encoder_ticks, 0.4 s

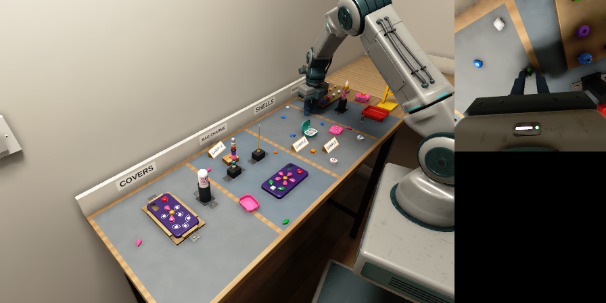R joints 25 48 -25 91 26 47 -29, 481 -382 15, 0 0 -100, -53 -85 0, 22. Torso joints 524. Base. Camera 205 657 611, 44 -66 -61, -85 -53 -4
2334,2597,1760,3078,2343,2581,1720,22,524,0,0,2048

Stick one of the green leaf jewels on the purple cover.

2335,2598,1760,3077,2343,2580,1720,9,524,0,0,2048
